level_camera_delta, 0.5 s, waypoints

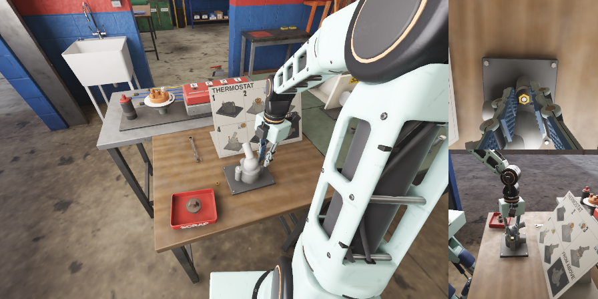R 151 502 454, 0 100 0, 55 0 -84, 21. Base. Camera 1459, 0 71 71, 100 0 0

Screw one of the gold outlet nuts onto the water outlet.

R496500503499412500479 B500500500
